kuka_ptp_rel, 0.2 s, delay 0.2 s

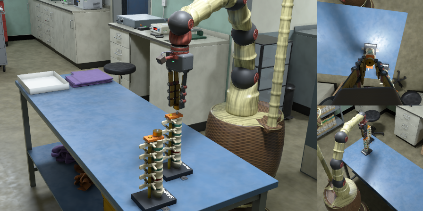R joints -40 14 18 72 0 76 -164, 506 403 286, -1 -1 -100, -41 91 0, 27. Torso joints 109. Base. Camera 923 1626 749, -25 -90 -35, -96 26 2

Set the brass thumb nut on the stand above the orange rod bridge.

PTP_REL {A1 0.02, A2 -0.05, A3 0.30, A4 0.35, A5 0.01, A6 -0.59, A7 -0.02}
GRIP(16.0)
